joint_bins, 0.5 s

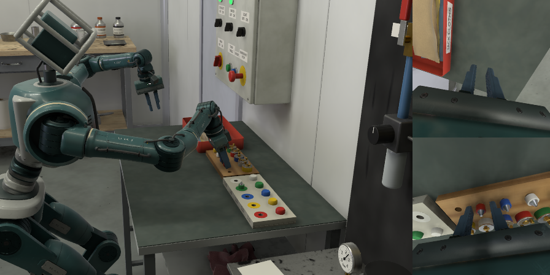R joints 78 15 -73 75 59 -89 56, 595 -49 34, 34 0 -94, -1 100 0, 34. L joints 118 76 -100 119 -84 93 -46, 402 333 143, 21 0 -98, -98 0 -21, 20. Torso joints 245. Base. Camera 138 -1499 679, 24 91 -34, 97 -25 1

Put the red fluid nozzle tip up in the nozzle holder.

128 128 128 128 128 128 128 68 128 128 128 128 128 128 128 47 128 128 128 128
